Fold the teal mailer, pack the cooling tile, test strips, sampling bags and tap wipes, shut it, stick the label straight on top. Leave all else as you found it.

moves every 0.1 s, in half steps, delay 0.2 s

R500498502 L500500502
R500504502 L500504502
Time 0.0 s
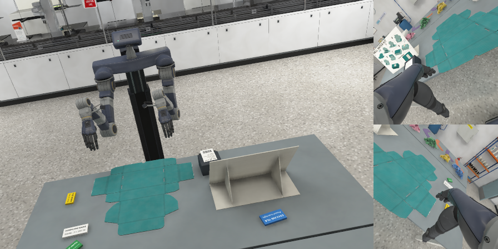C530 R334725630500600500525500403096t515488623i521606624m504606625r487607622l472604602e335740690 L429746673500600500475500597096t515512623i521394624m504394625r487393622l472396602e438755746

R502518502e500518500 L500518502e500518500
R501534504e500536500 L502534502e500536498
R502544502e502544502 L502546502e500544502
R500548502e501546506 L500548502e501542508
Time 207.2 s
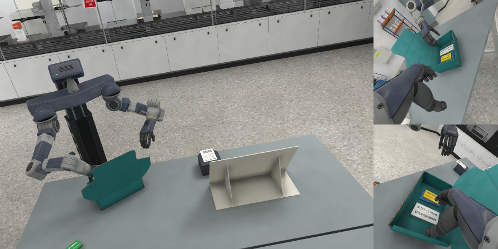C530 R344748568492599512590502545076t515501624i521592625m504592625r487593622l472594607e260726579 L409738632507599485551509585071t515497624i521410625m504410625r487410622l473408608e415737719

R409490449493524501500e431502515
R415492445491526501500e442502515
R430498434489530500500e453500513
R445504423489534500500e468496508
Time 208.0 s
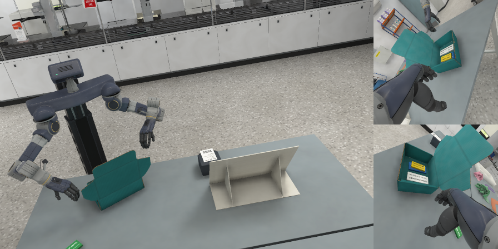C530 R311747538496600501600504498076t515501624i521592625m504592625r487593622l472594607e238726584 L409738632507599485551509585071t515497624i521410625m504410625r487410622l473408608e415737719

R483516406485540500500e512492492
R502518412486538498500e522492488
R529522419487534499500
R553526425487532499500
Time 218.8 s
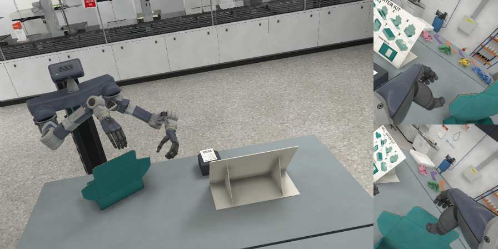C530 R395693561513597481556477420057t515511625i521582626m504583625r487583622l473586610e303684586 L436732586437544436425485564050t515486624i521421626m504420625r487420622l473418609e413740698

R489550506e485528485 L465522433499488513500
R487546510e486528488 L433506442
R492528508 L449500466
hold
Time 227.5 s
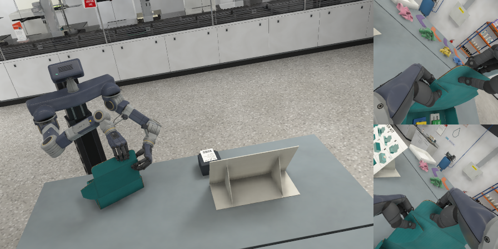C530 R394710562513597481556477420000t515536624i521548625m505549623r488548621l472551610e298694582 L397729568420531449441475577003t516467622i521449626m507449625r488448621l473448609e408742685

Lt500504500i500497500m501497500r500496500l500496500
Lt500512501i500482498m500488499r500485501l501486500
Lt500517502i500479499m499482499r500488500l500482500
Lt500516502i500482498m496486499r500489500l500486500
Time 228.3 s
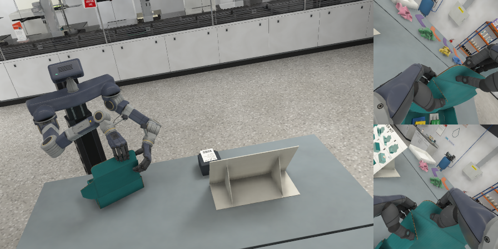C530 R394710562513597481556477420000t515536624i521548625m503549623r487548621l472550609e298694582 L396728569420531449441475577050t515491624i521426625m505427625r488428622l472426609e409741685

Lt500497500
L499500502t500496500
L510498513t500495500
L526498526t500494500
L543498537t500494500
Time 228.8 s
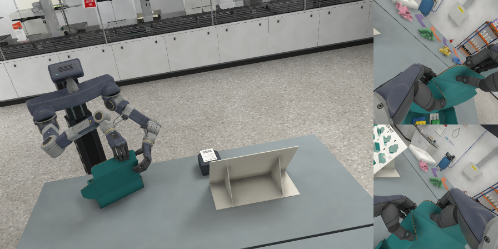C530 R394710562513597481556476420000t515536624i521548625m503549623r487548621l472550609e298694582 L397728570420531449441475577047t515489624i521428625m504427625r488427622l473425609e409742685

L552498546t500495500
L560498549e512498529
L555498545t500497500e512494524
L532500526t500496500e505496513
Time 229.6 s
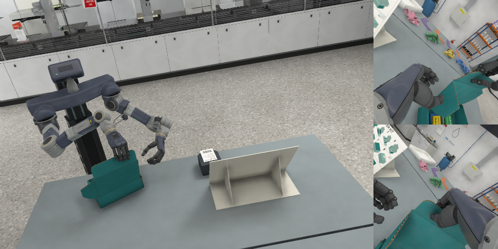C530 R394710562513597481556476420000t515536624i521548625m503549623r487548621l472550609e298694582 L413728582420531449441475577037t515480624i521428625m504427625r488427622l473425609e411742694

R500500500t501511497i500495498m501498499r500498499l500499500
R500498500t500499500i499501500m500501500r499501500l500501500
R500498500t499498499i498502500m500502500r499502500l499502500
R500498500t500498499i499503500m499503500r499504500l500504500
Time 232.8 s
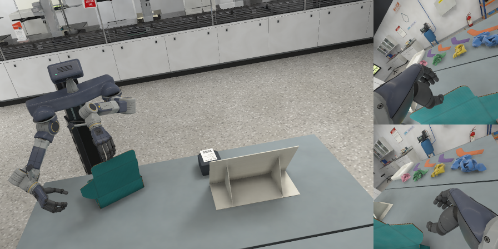C530 R326732517585545527520520404050t515514624i521579625m504579625r488579621l472582609e246743591 L369695543510598480449522583037t515479624i521428625m504427625r488427622l473425609e384679642

R581520503507504494500
R582504536
R552496532498502499500e512506503
R516498513
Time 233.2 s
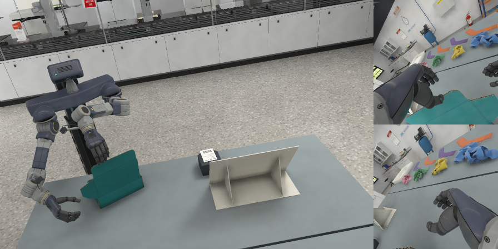C530 R342737516588539527519525405050t515514624i521579625m504579625r488579621l472582609e255744590 L368695542512597481449523583037t515479624i521428625m504427625r488427622l473425609e381679641

hold
hold
hold
hold
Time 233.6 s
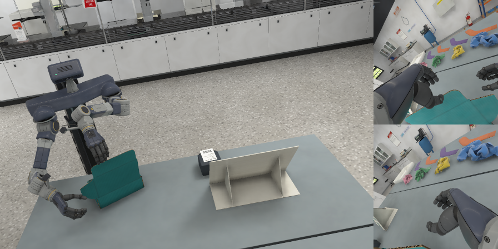C530 R344737517589538526518524405050t515514624i521579625m504579625r488579621l472582609e255744590 L367695542512597481449523583037t515479624i521428625m504427625r488427622l473425609e381679641

R502496505 L504498506
R504496506 L506500507
R504496506
L502498505
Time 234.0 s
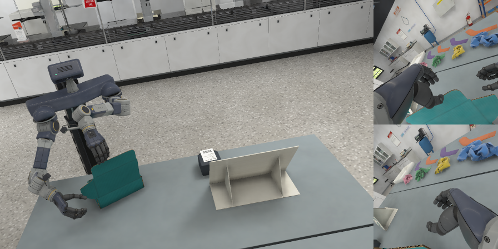C530 R345737517589538526518524405050t515514624i521579625m504579625r488579621l472582609e255744590 L368695542512597481449523583037t515479624i521428625m504427625r488427622l473425609e382679641

hold
R501498503
hold
L500514506t500495500i500503500m500505500r500505500l500504500
L498542510504500502500
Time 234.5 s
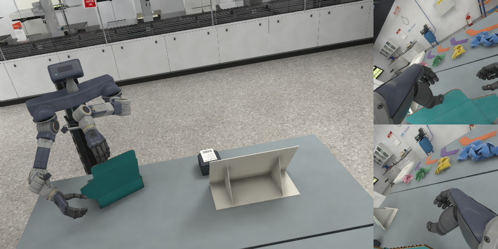C530 R345737518589538527518524405050t515514624i521579625m504579625r488579621l472582609e255744590 L368695543512597481449523583037t515479624i521428625m504427625r488427622l473425609e382679641

L497560512t500495500i500504500m500505500r500505500l500505500e515526500
L497562512t500496500i500503500m500505500r500505500l500505500e520524504
L495544511t500496500i500503500m500505500r500505500l500505500e513520501
L497518507t500496500i500503500m500505500r500505500l500505500e504516500
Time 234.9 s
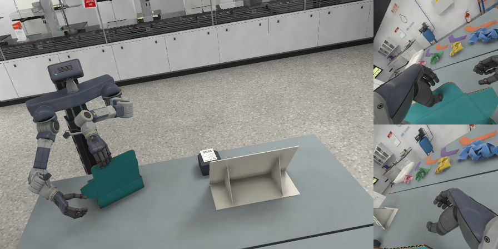C530 R345737517589538527518524405050t515514624i521579625m504579625r488579621l472582609e255744590 L367707544511598482449521583026t515473624i521432625m504434625r488433622l472431609e386684642

Lt500496500i500503500m500505500r500505500l500505500e497506497
Lt500496500i500503500m500505500r500505500l500506500
Lt500495500i500503500m500505500r500505500l500506500
Lt500495500i500503500m500505500r500505500l500506500
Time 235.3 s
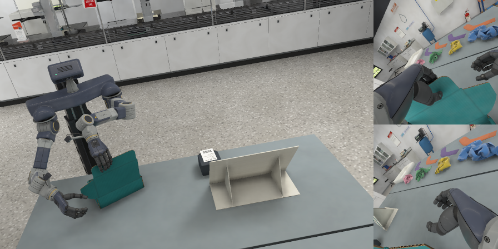C530 R345737518589538526518524405050t515514624i521579625m504579625r488579621l472582609e255744590 L367710545511598482449521583016t515469625i521436625m504440625r488440622l472438609e387685642

Lt500495500i500504500m500505500r500505500l500506500
Lt500500499m500505500r500505500l500506500
R500498506 Li500504500m500505500r500504500l501501500
R498498510 Lt500501499i500504500
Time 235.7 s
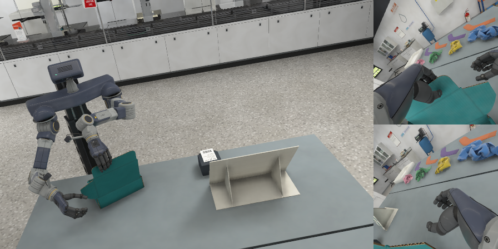C530 R345737518589538526518524405050t515514624i521579625m504579625r488579621l472582609e255744590 L367709545511598482449521584008t515466625i521440625m504446625r488446622l472444610e387685642

R499498513 L500504504i500504500
R499496513 L500510506i500504500
R499496513 L500510506i500504500
R500496511 L500506504i500504500
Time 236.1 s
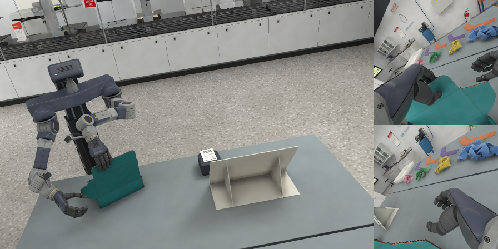C530 R345737519589538526518524405050t515514624i521579625m504579625r488579621l472582609e255745591 L367711545511598482449521584006t515468624i521444625m504450625r488448622l473444610e388686642

R498494516502500501500 Lt500499500i500501500r500503500l500501500
R493492527504498502500 Lt501483495i499506497m500505498r500504500l500502499
R486488540 L500498504t504469487i499514493m501509495
R477480549501500503500 Lt506460479i498518490m501511494r501507496l500503499
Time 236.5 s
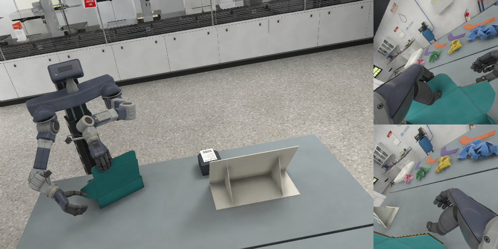C530 R344736523588538527518526405050t515514624i521579625m504579625r488579621l472582609e253747592 L367712545511598482449521584002t515466624i521449624m504450625r487450622l473445609e388687642

R483478556502498501500 Lt505462479m501511493r502509496
R498478558501494498500 Li497517491m501512493
R516480556501488498500 Lr502508496l501503499
R529482551502484496500t500497501e503496497 Li498517491
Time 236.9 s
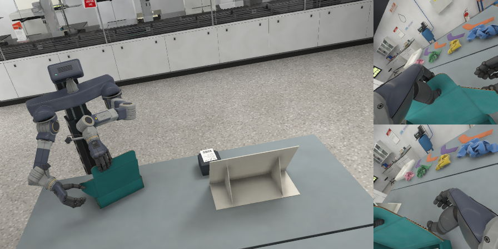C530 R341732534588538529520526406048t515516624i521579625m504579625r488579621l472582609e250750596 L366712545511598483450520584000t515463623i521451623m504451625r488450623l472445609e388687642

R542486544502482494500 Lt506463480
R550490532502480494500t502493501
R554496520504478495500
R553500509504478495500t503495500
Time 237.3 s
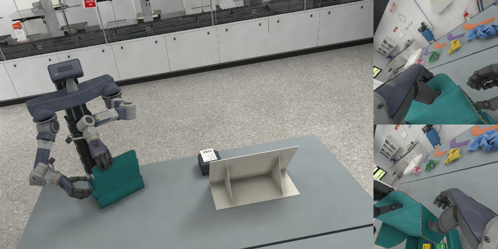C530 R349729543584535541533527410048t513516625i521579625m504579625r488579621l472582609e253749595 L367712545511598483450520584000t514463623i520451624m502451625r488451622l472446609e388686643

R540500504502484496500
R518500503501494498500t503499500
hold
Rt503501500
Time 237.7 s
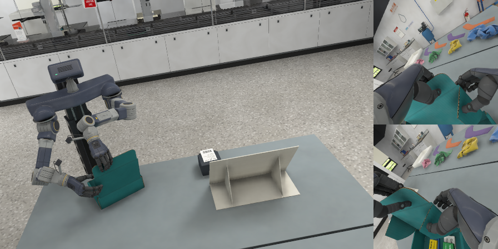C530 R357729544579532552545528415053t514511624i521579625m504579625r488579621l472582609e258746591 L367712545511598483449521584000t515463623i520451624m502451625r488451622l472446609e388686643

R501498503t503502500
Rt501500500i500495500m500495500r500495500l500495500
R505498504500500500500 Lm503513493l501501500
R505496504498498499500i500495500m500495500l500495500
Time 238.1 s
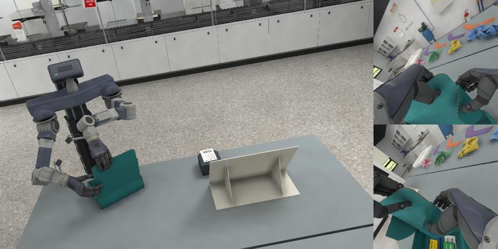C530 R357729544580532552544528415051t515512624i521578625m504578625r488578621l472581609e258746591 L367711545511598482449521584000t515463623i520450624m502451625r488451622l472447609e388686642

R507496505t501500500i500495500m500495500r500496500l500495500
Rt501500500i500495500m500495500r500496500l500495500
R505498504500500500500i500495500m500495500r500496500l500495500
R505496504500498500500i500495500m500495500r500496500l500495500
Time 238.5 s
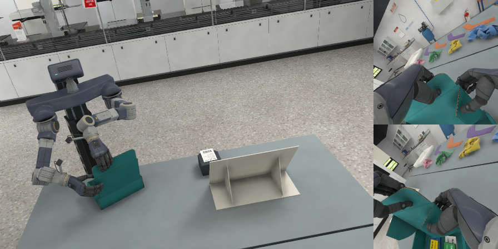C530 R358729545579532552546527415045t514511624i521571625m504571625r488572621l472574609e259746591 L367711545511598482449521584000t515463623i520450624m505451625r488451622l473446609e388686642

R507496505i500495500m500495500r500496500l500495500
Rt501501500i500495500m500495500r500496500l500495500
R505498504500500500500i500495500m500495500r500496500l500495500
R507496505498498499500i500495500m500495500r500496500l500495500
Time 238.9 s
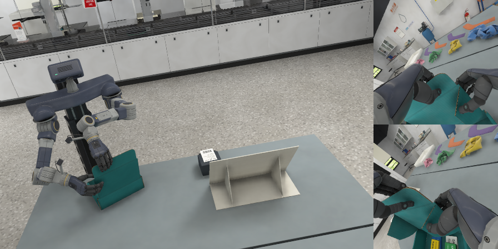C530 R359729545578532553547527416039t514511624i521565625m504565625r488567621l472568609e260745591 L367711545511598482449521584000t515463623i520450624m505451625r488451622l473446609e388686642

Ri500495500m500495500r500496500l500495500
R504498506i500495500m500495500r500496500l500495500
R504498506500500500500i500495500m500495500r500496500l500495500
R507496505500498500500i500495500m500495500r500496500l500494500
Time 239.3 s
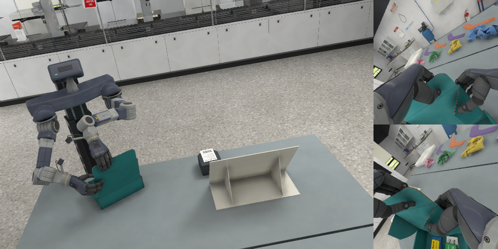C530 R360728545578532554548526416032t514511624i521559626m504558625r488562621l472561609e260745590 L367711545511598482449521584000t515463623i520450624m505451625r488451622l473446609e388686642

R507496505i500494500m500499500r500496500l500494500
Ri500494499r500496500l500495500
Rt502522498i499492497m501495498r500491500l501498499
Rt504539491i499486492m501491495l502497499
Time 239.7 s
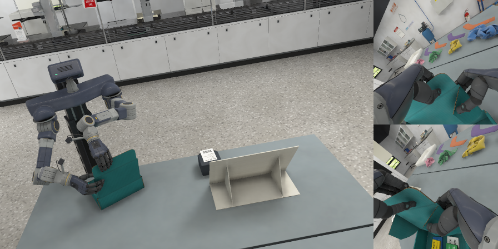C530 R360728545578532555548526416029t514511624i521554626m504556626r488557621l472556610e261745590 L367711545511598483449521584000t515463623i520450624m505451625r488451622l473446609e388686642

Rt505547484i498480489m501488494r501491498l502497499
Rt503532487i498480489m500489494r502491496l500498500
Rt503529487i497476489m501486494r502491495
Rt503530487i497475489m501485495
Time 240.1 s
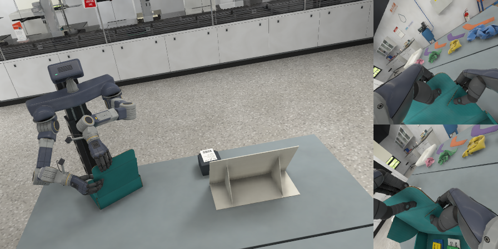C530 R360728546577532555548526416002t515533622i521550624m504551623r488551622l473553609e261745590 L367711545511598483449520584000t515463623i520450624m505452625r488451622l473447609e388686642

Ri497475488r501493496l500498499 Lm500513492l502502499
Rt504532485m503486493
Lt503473488i499512494m500509495r500504498l501501500
Lt501492498i500504499m500503499r500501499l499500500
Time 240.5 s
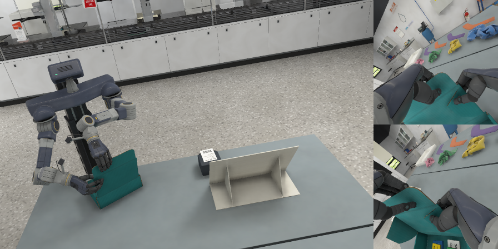C530 R360728545578531555548526416002t515531623i521548625m504548625r489549620l473551608e261745590 L367711545511598483449520584000t515463623i520450624m505452625r488451622l473447609e388686642

Lt500501500i501499500m500499500r500499500l499499500
Lt500502500i501498500m500498500r500498500l500498500
Rt503533485r500496498 Lt501502499i500496499m500496499r500497500l501497500
R502496505 Lt501503500i500495500m500495500r501495500l500496500
Lt501512500i501486501m500487500r500480501l499487500
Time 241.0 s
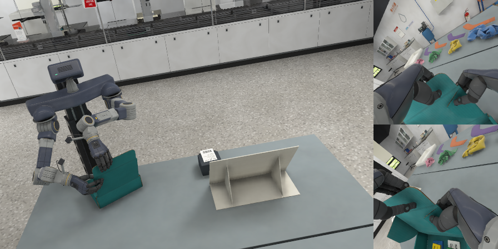C530 R360728546578531555548526416002t515531623i521547625m503548625r488548620l473551608e261745590 L367711545511598482449521584003t514467624i520448624m505449625r488449622l473445609e388686642

Lt501522500i501478502m500478500r500478500l500480500
Lt500517500r500484499l500482500
R499498502500500500500 Lt500506500m499487500r500490499l501488500
Li500496500
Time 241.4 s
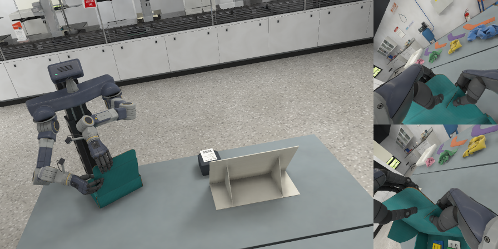C530 R361728546577531555548526417002t515530623i521547625m503548625r488549620l473551608e261745590 L367712545511598482449521583042t516485624i521427625m505429625r488428622l472425609e388686642

Lt500497501
hold
R498500504
R498504504 L501496503
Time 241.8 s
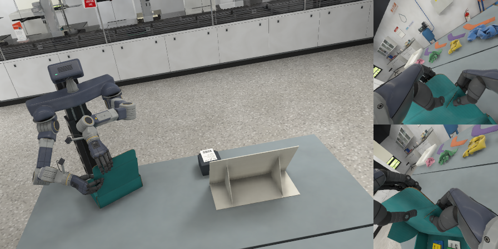C530 R361728546577531555549526417002t515530623i521547625m503548625r488549620l473551608e261745590 L367712545511598482449521583045t515484624i521423625m504424625r488423622l473420609e388686642

R500504504 L501492503
R500502504t502533485m502486492 L504482502502498501500
L512456498503492503500
R500502504 L519432497505488504500
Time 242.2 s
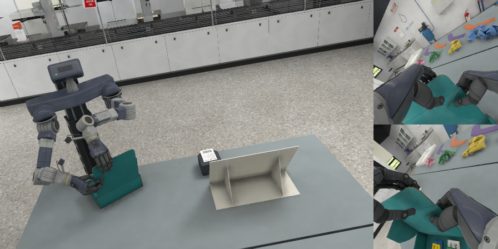C530 R360729546578531555549526417002t515530623i521547625m504548625r488549620l473551608e261746591 L367710545511598483448520583045t515483625i521423625m504424625r488423622l473420609e387685642

L521424496508492506500
L519434495510498506500
R499502508496500498500 L514462504
R496500514493500495500 L510488513502500501500
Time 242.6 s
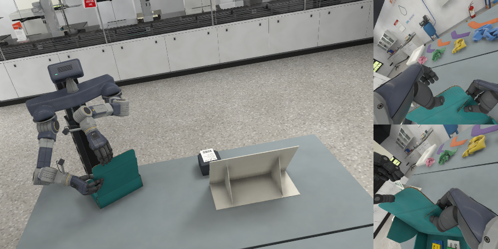C530 R360729546578531555549526417002t515530623i521547625m504547625r488549620l473551608e261746591 L371695543507599490443512581045t515483625i521423625m504424625r488423622l473420609e377677640

R493500517488500493500 L513496516
R490500520486500492500 L513496516501498503500
R488500523484500491500 L509498515
R488502523485500489500t500533485m501486491 L509498515
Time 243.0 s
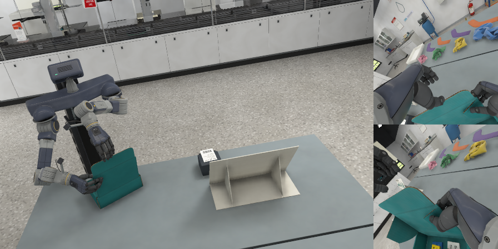C530 R359728548580531552550516415002t515530623i521547625m504547625r488549620l473551608e259750594 L373693546506599491443511581045t515483625i521423625m504424625r488423622l473420609e379676641

R490502520486498492500e489520521 L509498515
R493504517490498494500e489514515 L509502515502500501500e512496507
R497504512494500498500 L507522509504500502500
L503540503503502503500
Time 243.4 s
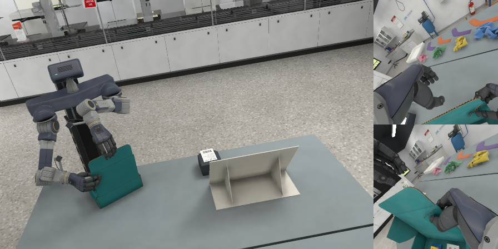C530 R356727552582530549551504414002t515530623i521547625m505547625r488549620l473551608e257754599 L375693548506600492442510581045t515483625i521423625m504424625r488423622l473420609e383676642

L502544501503500503500
L501536503503500503500
L500518504
L500504504
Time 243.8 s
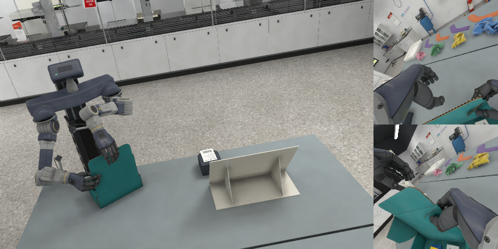C530 R356727552582530549550503414002t515530623i521547625m505547625r488549620l473551608e257754599 L375702548504600495443506582045t515483625i521423625m504424625r488423622l473420609e385681642

hold
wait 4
L499498502
hold
hold
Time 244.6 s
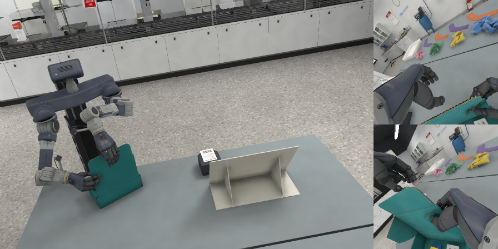C530 R356727552582530549550503414002t515530623i521547625m505547625r488549620l473551608e257754599 L375703548503600495443506582045t515483625i521423625m504424625r488423622l473420609e385681642

Rt499533485i497478488m501485490r500497499 L500500504
R500508504 L496504514502500501500
R500512504 L491510522
R503514503r501496498 L490506524502500501500
R504518502503500503500 L489500521504500502500
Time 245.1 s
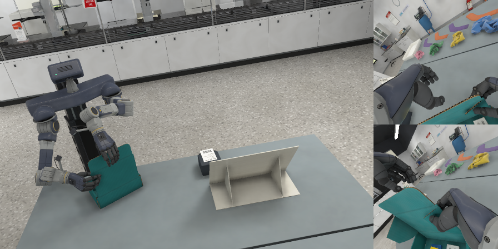C530 R356727552582530549550503414002t515530623i521547625m504547625r487549621l473551608e257755600 L374704550503600496443505582045t515483625i521423625m504424625r488423622l473420609e387682643

R505520498506500507500 L488500519507500505500
R508520497506500507500 L489504517510502508500
R509522495506500507500t505537483i497480489m501490494r501497499 L489512517511502509500t499503500
R509524495506500507500 L488518519511500509500
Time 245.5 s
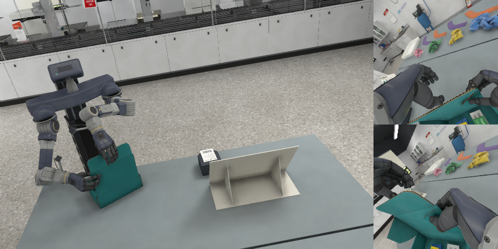C530 R356727552582530550550505414002t515529623i521546624m504546624r488548620l473551608e257754599 L371704555501600499443501582042t516480625i521423625m504424625r488423622l473420609e388682643

R509522493505500509500 L489524517514500508500t499505500
R509522493507500509500 L492532514516500509500t499507500e493506495
R509522495 L494538510515500511500t499510500e498510499
R508522497504500506500 L494542508515500511500t499511501
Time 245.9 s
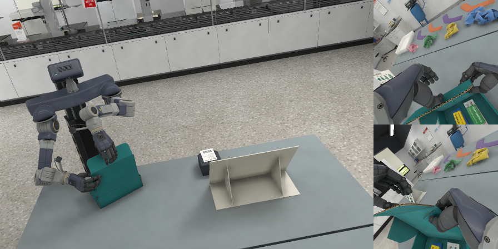C530 R357728551581530551551510414002t516529623i521545624m504547624r488548621l473551608e258752596 L369708558494599508443490582039t515477624i521423625m504424625r488423622l473420609e387683643

L494542508514500508500t499511501
L495540507510502506500t499511501
L498536506508502506500t499511501
L500532504508500506500
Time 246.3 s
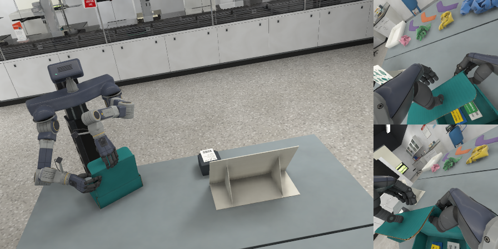C530 R357728550580530552551512415002t517529623i521546624m504546624r489548620l473551608e258751596 L367715560487597518444477580043t515482624i521423625m504424625r488423622l473420609e386686641

L501520503
L500510500502500501500t499500500
R503520503 Lt500498500
Lt500497500
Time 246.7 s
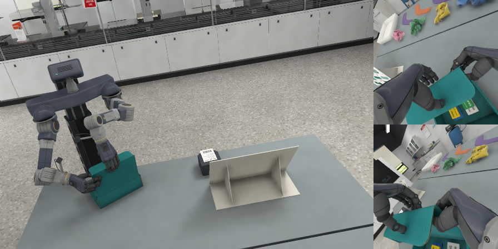C530 R358728550580530552551513415002t517529623i521546624m504547624r489548620l473551608e258751596 L367720561484596523445472579052t514490625i521423625m504424625r488423622l473420609e385688641

R503518503t502529488i498484492m501492495r500498499 Lt501496500
R503512503t500510498i499495498m500497499r500499500 L502504501t501495500
R503506503t500499500i500501500m499500500r500501500l500501500 Lt501494500
R503502503t500498500i501502501m498502500r500502500l500502500 Lt501493500
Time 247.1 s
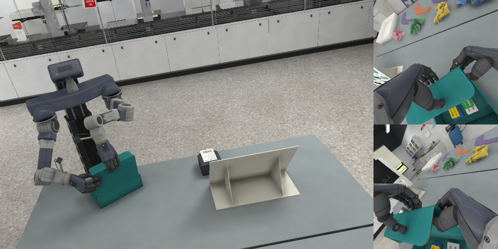C530 R358728549580530552550513415002t517529623i521547624m507547625r488548621l473551608e258751595 L367720561483596524445471579051t514489624i521423625m504424625r488423622l473420609e385688641

R501498507t499497499i500503500m500503499r500504500l500504500 Lt502492500
Rt499497499i500505501m500504499r500505500l499505500 Lt502492500
R497498507t498490500i500519500m499518500r500517501l499514501 Lt502491500
R492500508t498484501i500531497m499520500r500520501l500516501
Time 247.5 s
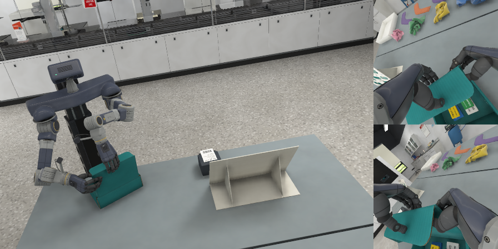C530 R358728549580531552550514415009t517525623i521549625m505550625r488551621l473554608e258751595 L367720561483596524445471579049t514487625i521423625m504424625r488423622l473420609e385688641

R488500504t498484501i500528496m500515500l500516501 Lt502493499
R480502496t498488500i500512499m500510500r499510500l500511500 Lt502495499
R473502491t499494500i500500502m500506501l500507500
R464502483t500501500i500496502
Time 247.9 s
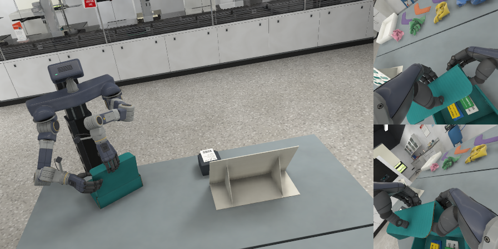C530 R355728550580531552550514415050t515509624i521578623m504570624r488571622l472572609e257752596 L367720561483596524445471579044t514482624i521423625m504423625r488423622l473420609e385688641

R452502476t500506501i500497501 Lt502496500
R439500470t501508500
R429498468497498501500t501508500e472488495 Lt503496500
R430498482488490502500t500508500 Lt503497500
